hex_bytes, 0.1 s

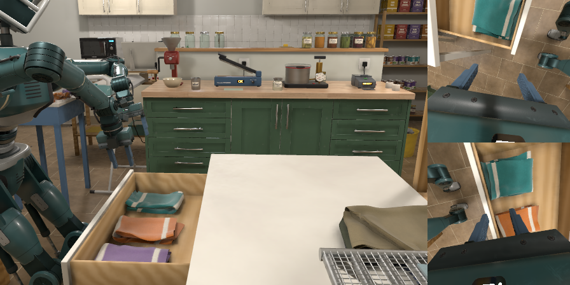R -311 441 1262, 17 98 14, 99 -16 -5, 46. L -314 407 1500, 25 96 -12, -97 26 5, 87. Base. Camera 1312, 0 28 96, 100 0 0

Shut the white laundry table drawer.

7D67C87F77DC7857F695378783F7BE8347F38092CE800800800
